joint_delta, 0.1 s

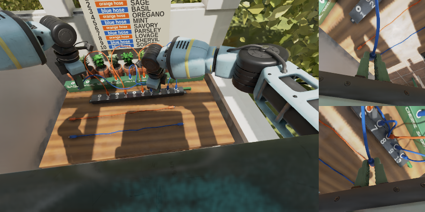R joints 95 10 -101 68 76 -76 -1, 570 -61 137, 20 -9 -98, 86 -45 22, 13. L joints 108 34 -103 78 91 -89 -10, 549 267 228, -2 16 -99, -79 -60 -8, 13. Torso joints 504. Base. Camera 106 -9 620, 59 -7 -80, -12 -99 0

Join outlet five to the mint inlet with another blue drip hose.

R479515523515465573570487 L488497543426520543529487 B500500500
